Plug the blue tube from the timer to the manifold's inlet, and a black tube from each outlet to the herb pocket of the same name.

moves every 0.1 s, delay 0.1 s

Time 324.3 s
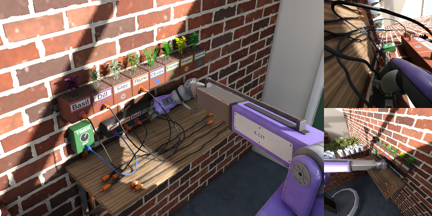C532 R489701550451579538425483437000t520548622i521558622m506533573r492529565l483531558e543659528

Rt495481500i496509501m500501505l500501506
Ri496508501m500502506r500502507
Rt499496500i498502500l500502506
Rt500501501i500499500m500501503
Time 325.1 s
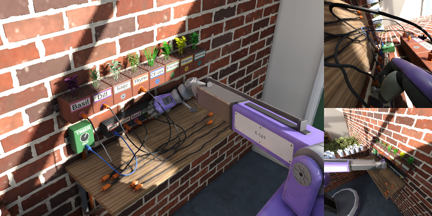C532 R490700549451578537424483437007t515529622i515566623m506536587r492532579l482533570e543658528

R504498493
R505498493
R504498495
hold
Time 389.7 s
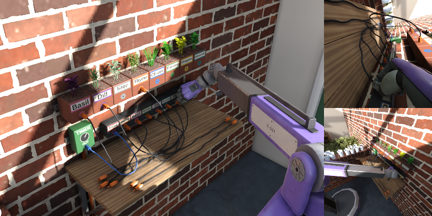C532 R524700581460579547424500435000t518545622i517554620m506536582r492529571l483531562e567654554

R493502508m500498498r500501500
R493503508
R493503508m500499500l501500502
Rt498509496r499500500
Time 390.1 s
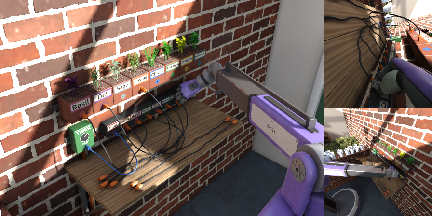C532 R523699583460579547424500435000t521545622i517556621m507534580r492530571l483531563e566654556

hold
hold
R500503499
R503501495t499507498i500496499r500500499l500500501
R504501495t500503499i500499499l500500501
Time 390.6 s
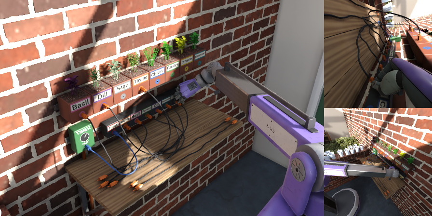C532 R522699583460579547424500435000t519544622i517556621m507534580r491530572l483531564e566654556

Rt501500500i500501500r501500500l501500500
Rt501500499r500500499l501500500
Rt500499499i500502500r499500500
Rr499500500
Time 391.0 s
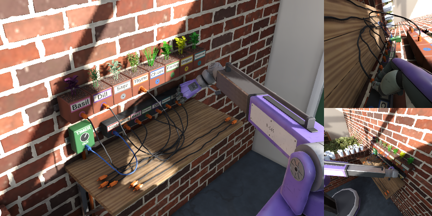C532 R523699582460579547423500436000t519543623i517556621m507534580r492530572l483531564e567654555

Rt500497500i500504501
Rt498491500i499508502m500501502r500500501l500501502
R500500499t497488500i498513502m500501503r500501503
Rt497490500i498514502m500502505l500501504
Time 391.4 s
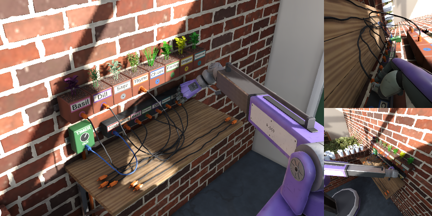C532 R523699582460579547423500436000t519538622i517560622m507534581r491530573l482531565e567654554

Rt497494500i498511501m500502505r500501503l500501502
Ri499501500l500501502
Ri500495500r500500502l500501502
Rl500500503
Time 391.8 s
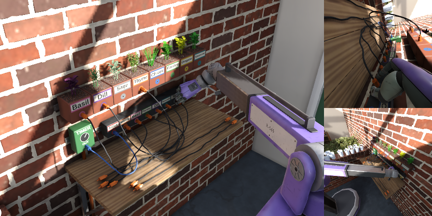C532 R523700582460579547423500436009t515530622i515571623m507536586r491531577l482532568e567654554

Rl500500502
hold
Rl500500501
R502498497
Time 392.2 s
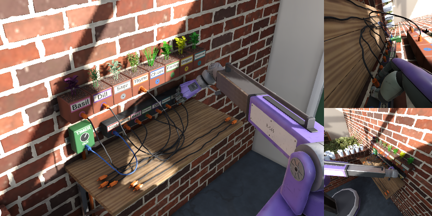C532 R523700582460579547423500436007t515529622i515566623m507536586r491531578l482532570e567654554

R504498494
R506497492
R505497493
R503498495
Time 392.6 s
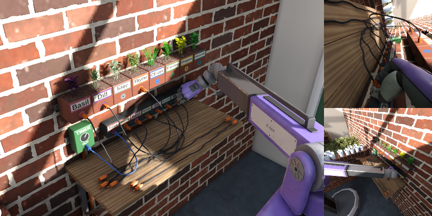C532 R524699580460579547423500436007t515529622i515566623m507536586r491531578l482532570e568654553

hold
R501499499
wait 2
R500501499
R500503500
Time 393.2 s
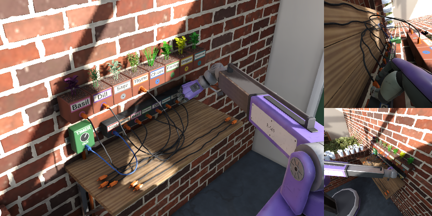C532 R525699580460579547423500436007t515529622i515566623m507536586r491531578l482532570e569653552

R500505500
R500504500
hold
hold
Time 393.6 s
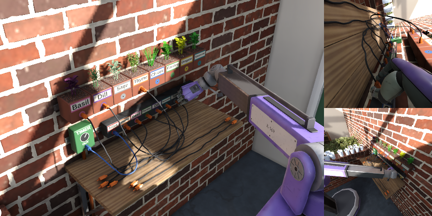C532 R525701580460579547423500436007t515529622i515566623m507536586r491531578l482532570e569655552

R501500499t500502500i500498500
Rt500505500i501495499
Ri501495499
Rt500505500
Rt500504500i500502500
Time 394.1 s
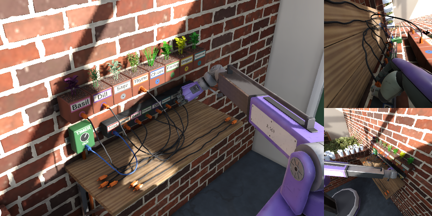C532 R525701580460579547423500436001t515533622i516562622m507536586r491531578l482532570e569655552

Rt500504500i499508501
Rt500504500
Rt500504500i499506501
Rt500504500i500503500
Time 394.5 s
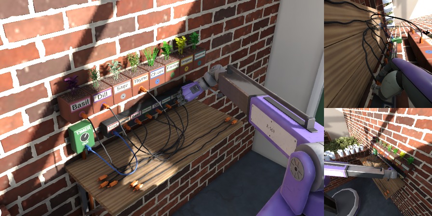C532 R525701580460579547423500436000t515537622i515568623m507536586r491531578l482532570e569655552

Rt500505500
hold
Rt500502499i500496500r500500499
Rt500503498i500494500m500498497r500499496l501500498
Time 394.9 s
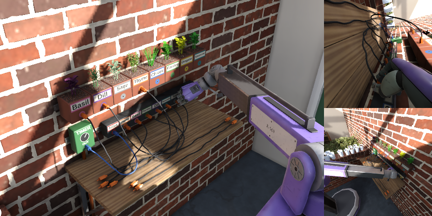C532 R525701580460579547423500436000t516540623i515570623m507537587r491531578l482532570e569655552

Rt499504499i499500500m500499500r500500499l500501501
Ri500499500
Rt499503500i500497500
Ri501494499
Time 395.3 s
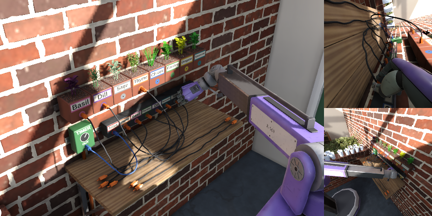C532 R525701580460579547423500436000t516541623i515568623m506537587r491531578l481532570e569655552

hold
Ri500497499l501500500
Ri500501500
Ri499503501
hold
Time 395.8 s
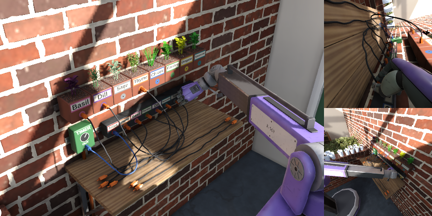C532 R525701580460579547423500436000t516540623i516563622m506537587r491531578l482532570e569655552

hold
Rt499502499i500498500
Ri501496499
Ri501495499
Rt499502499i500498500
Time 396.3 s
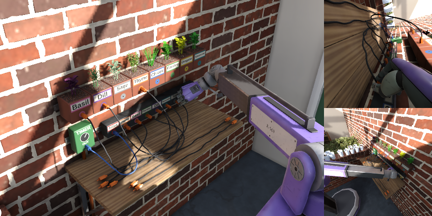C532 R525701580460579547423500436000t516540623i516563622m506537587r491531578l482532570e569655552

Rt499501499i499502500
Rt500505498i500504501m500499499
Rt500509498i500499500m500498496r500499496l501499497
Ri500498500l501499496
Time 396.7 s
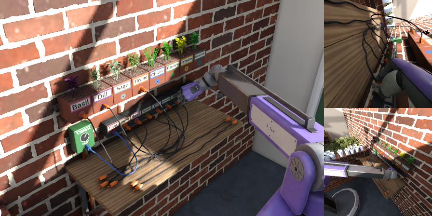C532 R525701580460579547423500436000t515540622i516564622m506537587r491531578l482532570e569655552

Rt499500500i500499500m500500501r500500501l500500501
Rt499500499i500499500r500501502
Rt500509496i501491498m500499500r500500501l500501502
Rt502518492i503482495m500498496r500499496l501500497
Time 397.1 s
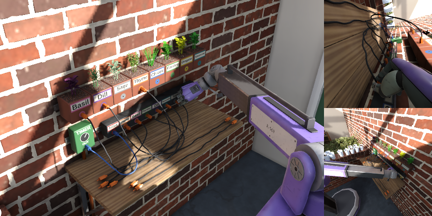C532 R525701580460579547423500436000t516541622i516563622m506537586r492531578l482532570e569655552

Rt502523489i504477493l502499496
Rm500498496r500499496
R499498500t502523489i503479492m500498496r500499496l502500496
R498497501t501521491i500483494m500498496r500499496l501500496
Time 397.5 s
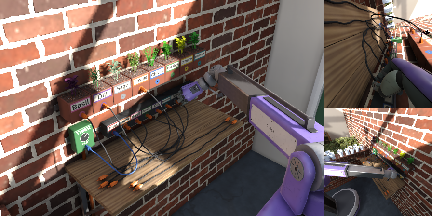C532 R525701580460579547423500436000t517543622i519557621m506536583r492530574l483531566e569655552

R498497502t500515495i499490497m500498496r500499496
R499497502t501517493i500487495m501499496r500499496l501499496
Rt503520492i503485495m501499496r500499496l501500496
R498498502t503522490i503482494r500499496
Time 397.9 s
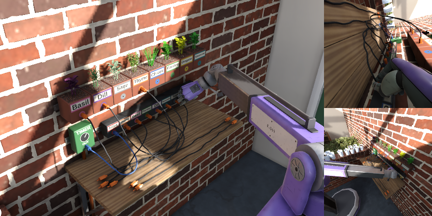C532 R525700580460579547424500436000t515543622i517558622m506536582r492529570l483531562e569655552

R496498504t503523489i503479493m500499496r500499496l500500498
R495499506t502524488i502478492r500500496l500500498
R494499507m500499496
R492500508m500499496
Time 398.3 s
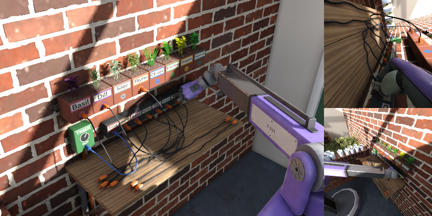C532 R525700581460579547424500435000t516543622i518558622m506536579r492528566l483531557e568655553

R491500510501500500500t502525488m500499496r500501498
R491501511m500499496
R491501511
R490502512m501499497
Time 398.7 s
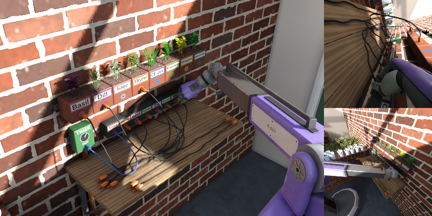C532 R524700581461579546424500435000t518542623i518558622m506535575r492529564l483531556e567654555

hold
hold
Rt500527487i502479492m500499498
hold
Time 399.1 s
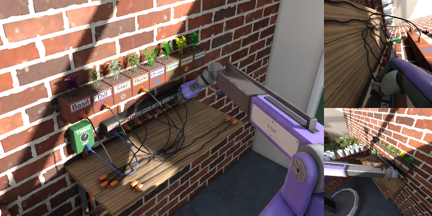C532 R524700581460580546424500435000t518541623i518556621m507534572r492529564l483531556e567655555

Rt500529486i502479491m500499498
hold
hold
R490501509
R488500507
